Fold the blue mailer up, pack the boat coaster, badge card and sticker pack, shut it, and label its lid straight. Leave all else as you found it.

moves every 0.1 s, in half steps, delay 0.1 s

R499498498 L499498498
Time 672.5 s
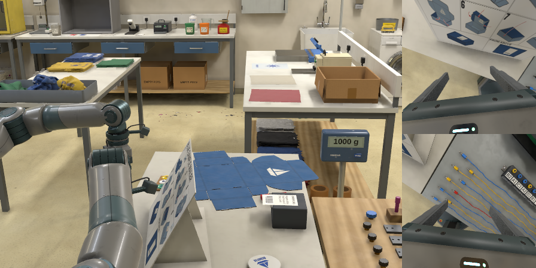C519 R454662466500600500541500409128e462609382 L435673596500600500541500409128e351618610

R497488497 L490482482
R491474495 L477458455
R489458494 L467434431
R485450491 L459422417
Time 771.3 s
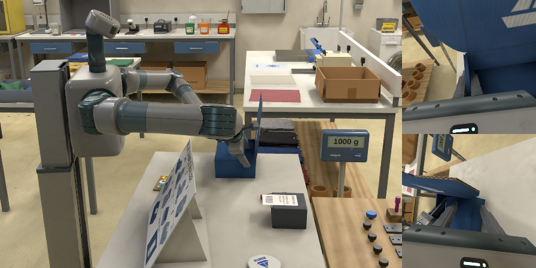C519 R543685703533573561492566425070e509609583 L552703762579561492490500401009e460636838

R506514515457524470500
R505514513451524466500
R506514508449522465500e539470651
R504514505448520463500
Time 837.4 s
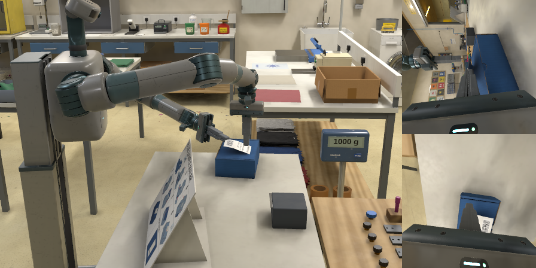C519 R542674707500600500402500519000e500583635 L524680738562513423483599503000e419651843

L494516502502500510500
hold
L497504499502500504500
hold
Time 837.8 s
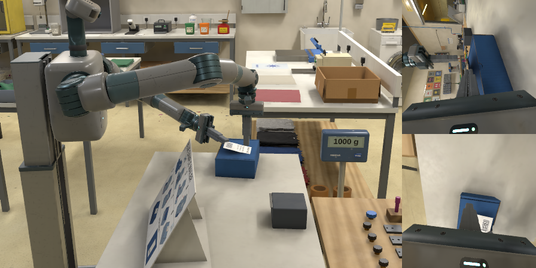C519 R542674707500600500402500519000e500583635 L524682739562516423479598504000e420649844

hold
hold
R500506522 L497500497502500504500
R502514547 L495502498500500506500
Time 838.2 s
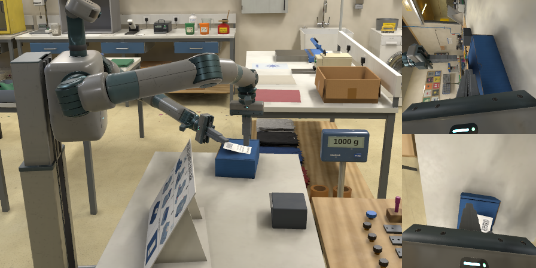C519 R542674707500600500402500519000e500583635 L524683739562517423478597504000e420648844

R503520570 L496504500501500508500
R506522576 L496504500501500508500
R504522578
R504526572 L497500499502500504500
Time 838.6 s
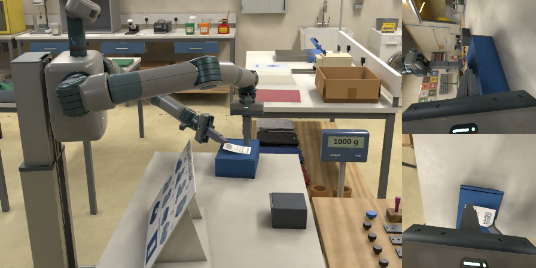C519 R543677718500600500402500519000e500587645 L523683739561520423474596505000e421646845

R502540558
R501554539
R500556522
R499546509 L498498496
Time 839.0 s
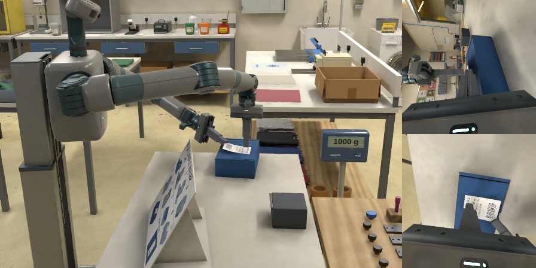C519 R543684727500600500402500519000e499593656 L523684739561521423473596505000e422644845

R498528501
hold
hold
hold
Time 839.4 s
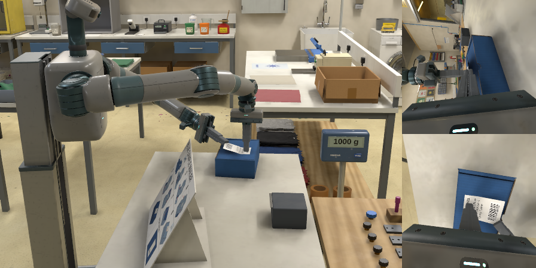C519 R544688728500600500402500519000e499597658 L523684739561521424473596505000e422644845

L497496497500502500510
L495494498500502500509
L492492506
R497504499 L488494518500500500500
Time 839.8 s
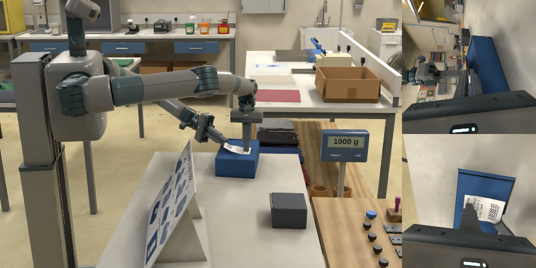C519 R544688728500600500402500519000e499597658 L523683738560521423473596505009e423644845

R497492497 L474490541
R491482499 L462484566
R465478504 L463478583502500504500
R437484509 L468472589500500506500
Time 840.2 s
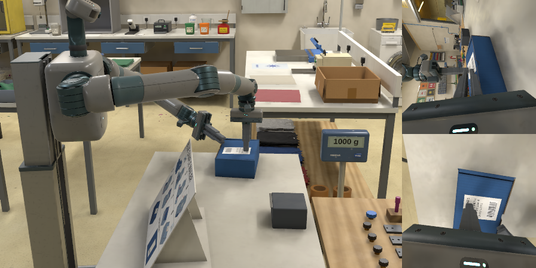C519 R543687728500600500402500519000e499597658 L519682746561521423473596505008e417641848

R438504506 L478468594502500510500
R458522502 L485466595503500512500
R480524500 L491466597503500512500
R491514499 L493468592503500512500
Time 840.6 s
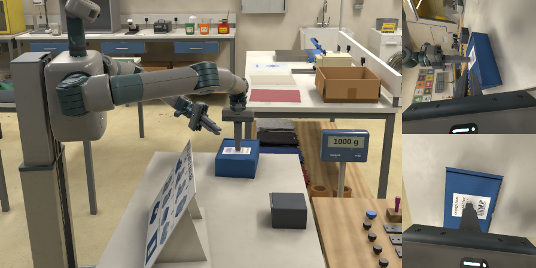C519 R535688729501600500402501519000e499594656 L516677761559525424468594506008e410629854

R494490500 L494476568
R487476501e496482502
R459470506
R437474509
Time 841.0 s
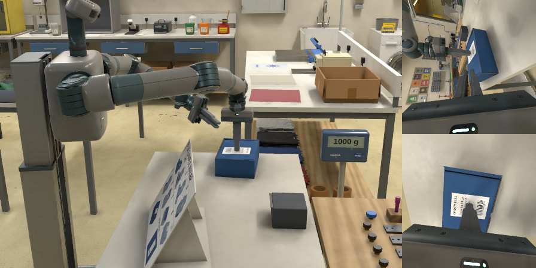C519 R534687730500600500402500519000e499593656 L516674772558529424463593507008e406620857

R438504506
R458530504
R479534502
R491520499
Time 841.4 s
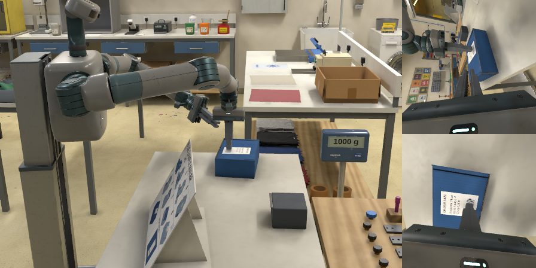C519 R525688731501600500402501519000e499590655 L515674772558529424464593507008e405620857

R497490499
R497474497
R497470497
hold
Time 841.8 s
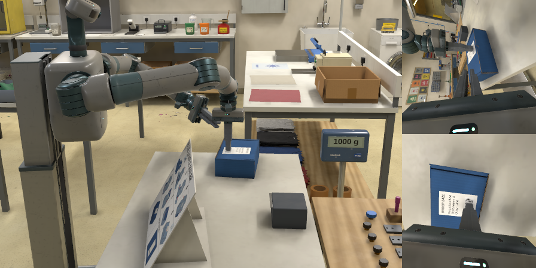C519 R525687731500600500402500519000e499590655 L515674772558529424463593507008e406620857

hold
hold
hold
hold
hold
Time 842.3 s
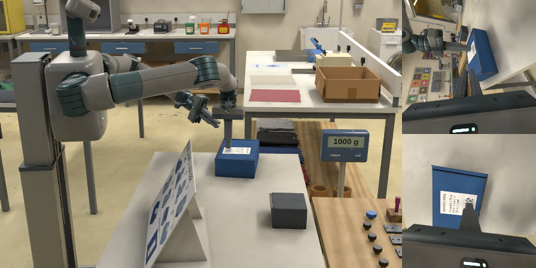C519 R525685731500600500402500519000e499589655 L515674772558529424463593507008e406620857

R491468478502500499540 L497498499500500500540
R482442456506500498540 L497498499500500500540
R470432424510500498540 L499498498500500500535
R460444400513500499527 L498496496
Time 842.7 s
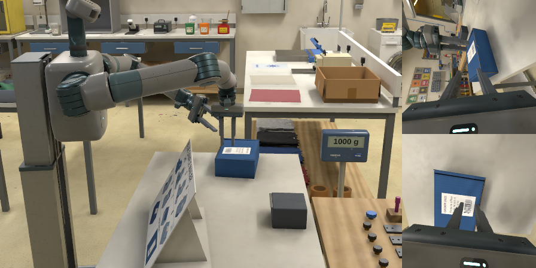C519 R524680728501600501402501519042e499585651 L515674772558529424463593507059e406620857

R457458386513500499500e496452361
R454464380513500499500
R454466378513500499500
R452466379513500499500
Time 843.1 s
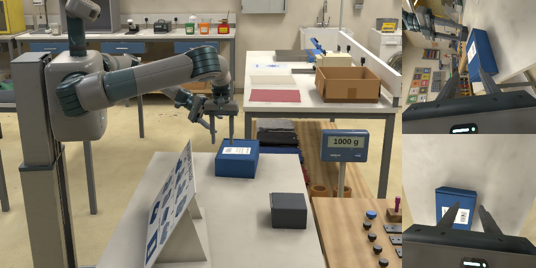C519 R517673710502600509402501519061e499576629 L516674772558529424463593507061e406620857

R452468379513500499500
R454468385513500499500e459482359
R467478416
R480486452
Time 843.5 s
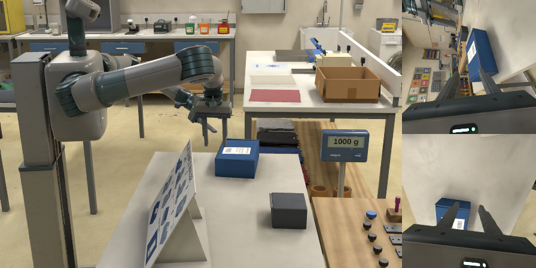C519 R510668691504599516402501519061e493572604 L515674772558529424463593507061e406620857

hold
hold
hold
hold
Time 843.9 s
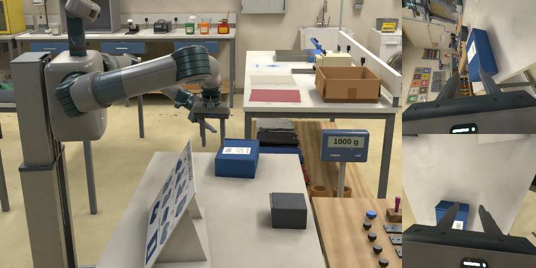C519 R508667688503598517402500519061e491571598 L516674772558529424463593507061e406620857

hold
hold
R500498496 L497498497
hold
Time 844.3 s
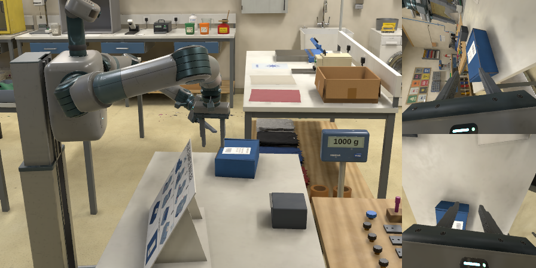C519 R508667687503599517402500519061e491571597 L515674772558529424463593507061e406620857

L498496496
R498500496 L498496496
hold
hold
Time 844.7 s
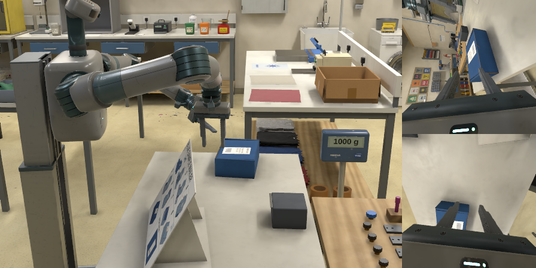C519 R509667687503599517402500519061e491571597 L515674772558529424463593507061e406620857

hold
hold
hold
hold
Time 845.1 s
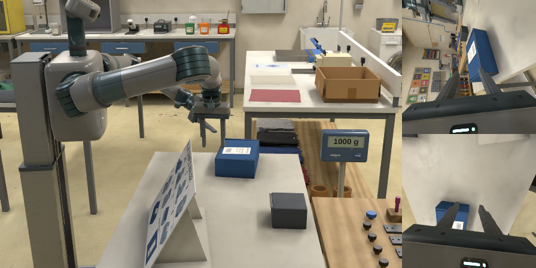C519 R509667687503599517402500519061e491571597 L515674772558529424463593507061e406620857

hold
hold
hold
hold
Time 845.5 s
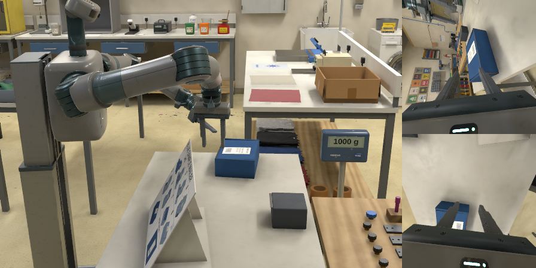C519 R509667687503599517402500519061e491571597 L515674772558529424463593507061e406620857

done
